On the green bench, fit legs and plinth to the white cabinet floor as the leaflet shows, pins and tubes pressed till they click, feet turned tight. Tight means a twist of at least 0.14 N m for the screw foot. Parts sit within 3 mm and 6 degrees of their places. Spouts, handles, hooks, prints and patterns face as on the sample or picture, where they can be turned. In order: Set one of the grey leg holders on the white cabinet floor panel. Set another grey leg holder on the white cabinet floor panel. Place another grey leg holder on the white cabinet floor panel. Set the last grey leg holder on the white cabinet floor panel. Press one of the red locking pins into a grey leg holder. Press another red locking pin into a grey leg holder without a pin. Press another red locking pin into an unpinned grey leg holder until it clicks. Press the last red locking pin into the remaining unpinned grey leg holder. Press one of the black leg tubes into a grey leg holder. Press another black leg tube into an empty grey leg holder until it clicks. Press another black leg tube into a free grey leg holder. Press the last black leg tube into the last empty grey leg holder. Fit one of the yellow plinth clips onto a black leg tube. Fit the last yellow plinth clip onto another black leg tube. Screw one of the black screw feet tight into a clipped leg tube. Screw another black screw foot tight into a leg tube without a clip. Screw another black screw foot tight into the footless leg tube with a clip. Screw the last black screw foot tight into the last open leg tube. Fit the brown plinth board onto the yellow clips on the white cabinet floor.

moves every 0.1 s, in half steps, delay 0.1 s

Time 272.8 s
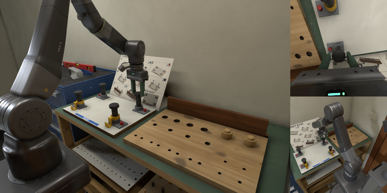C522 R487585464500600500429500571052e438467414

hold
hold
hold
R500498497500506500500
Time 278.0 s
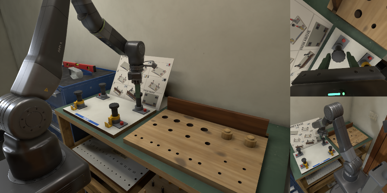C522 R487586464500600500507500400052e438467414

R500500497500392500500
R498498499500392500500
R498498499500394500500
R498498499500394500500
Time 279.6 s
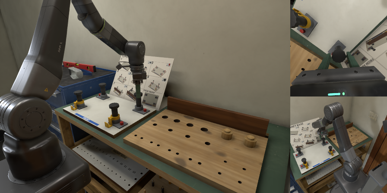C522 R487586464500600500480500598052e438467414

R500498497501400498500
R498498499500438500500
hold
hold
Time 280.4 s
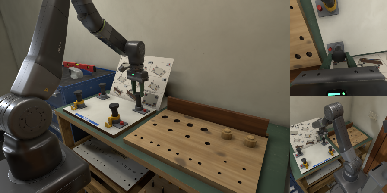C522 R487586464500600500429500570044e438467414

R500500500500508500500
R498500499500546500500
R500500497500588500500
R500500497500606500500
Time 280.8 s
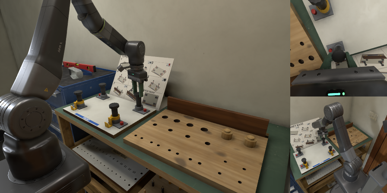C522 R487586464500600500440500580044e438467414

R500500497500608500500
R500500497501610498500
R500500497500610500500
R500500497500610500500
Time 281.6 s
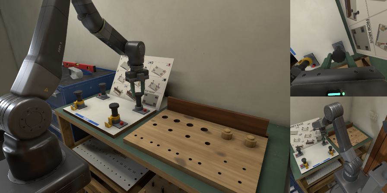C522 R487586464500600500585500553044e438467414

R500500497500610500500
R500500497499610502500
R500500497499608502500
R500500497500608500500
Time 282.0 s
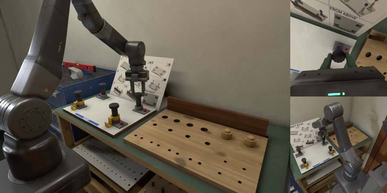C522 R487586464500600500593500463044e438467414

R498500499500610500500
R498500499500610500500
R498500499500610500500
R498500499500610500500
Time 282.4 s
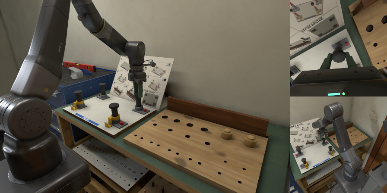C522 R488586464500600500535500406044e438467414

R498500499500608500500
R498500499500608500500
R498500499500610500500
R498500499500610500500
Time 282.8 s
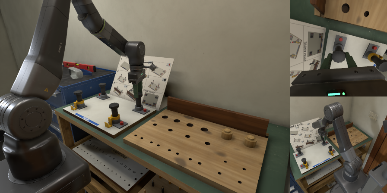C522 R488586464500600500455500411044e438467414

R497500498500610500500
R497500498500610500500
R500500497500602500500
R498500496500564500500
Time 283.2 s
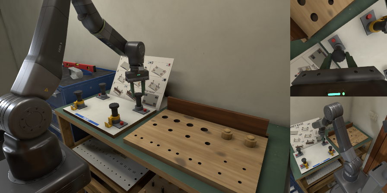C522 R487587465500600500404500472045e438467414

R498500496500526500500
hold
hold
R500500497500502500509
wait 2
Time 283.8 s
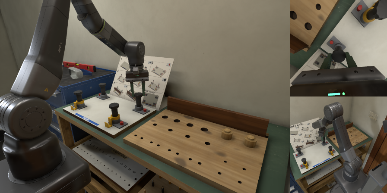C522 R487587464500600500400500491044e438467414

hold
R498496499500500500500
R498480499
R507464497500498500480
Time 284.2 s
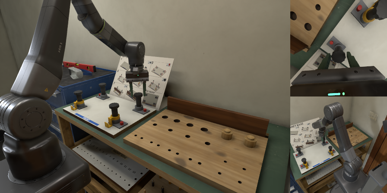C522 R487587464500600500400500492053e438467414

R535456488500486500500
R570458478500472500500
R593470470500464500500
R603482466500460500500
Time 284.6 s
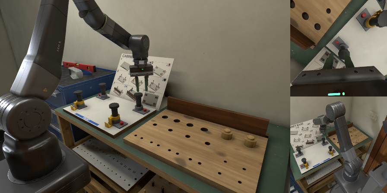C522 R493579463500600500401500484033e440466411

R606488465500458500500
R606490465500458500500
R606490465500456500500
R605490467501456498500
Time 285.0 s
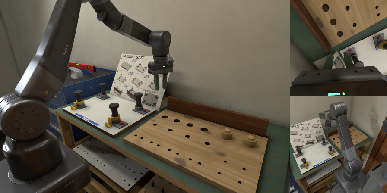C522 R516575456500600500411500455033e452471410

R601490469500460497500
R593492470498464499500
R570494478500472500500
R545494485501480498500
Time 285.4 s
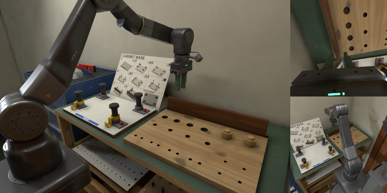C522 R541573448500600500432499427033e465478409

R520496492
hold
hold
hold
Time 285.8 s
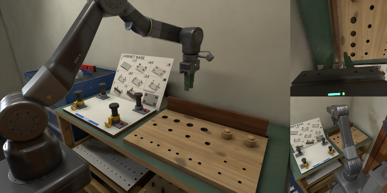C522 R548573446500600500438500421033e469481409

hold
hold
R496498502
hold
hold
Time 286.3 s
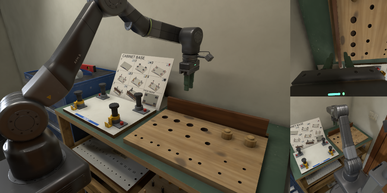C522 R548573446500600500438500421033e469481409

hold
R511504488
R526512474
R547522458
R564528448
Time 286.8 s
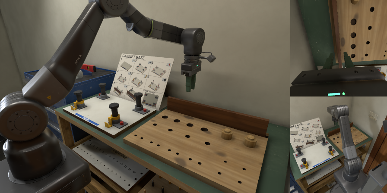C522 R550574444500600500438500421033e471482408

R572534441
R568536443
R546542459
R522546479
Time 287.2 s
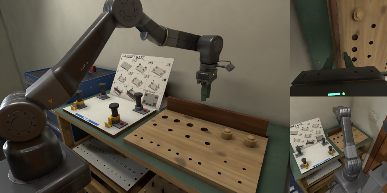C522 R566582432500600500438500421033e483491405

R507544493
R501540498
R497536500
R496532499500500500467
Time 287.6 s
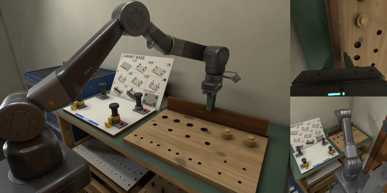C522 R569592429500600500438500421033e487497405

R496518499
hold
hold
hold
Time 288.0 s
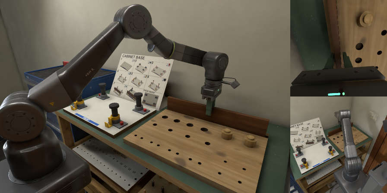C522 R569597429500600500438500421016e488499406

hold
R497494500
R497476500
R493454495
R477432474
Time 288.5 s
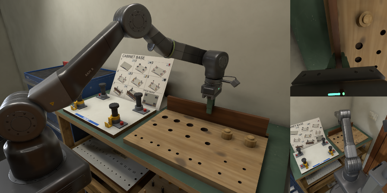C522 R569594429500600500438500421016e488498406

R454422447
R437424430
R424436424
R411446432
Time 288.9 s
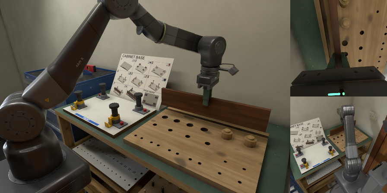C522 R561581419500600500438500421016e479483398

R398450447
R387458468500502500500
R379466487
R376474505499502502500
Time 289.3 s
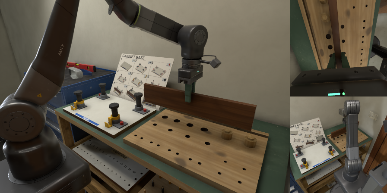C522 R536570407501600501438501422016e460467389

R377480517
R377486530
R377490537
R380492544
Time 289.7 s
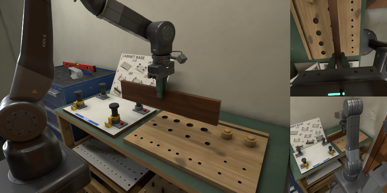C522 R513567411500600500437500422016e440457384

R382494548
R385496551
R384498552
R384498552502502501500
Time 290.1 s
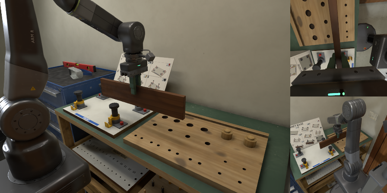C522 R484566422500600500437500422016e424453381

R386496553
R386496553
R384498552
R384498552
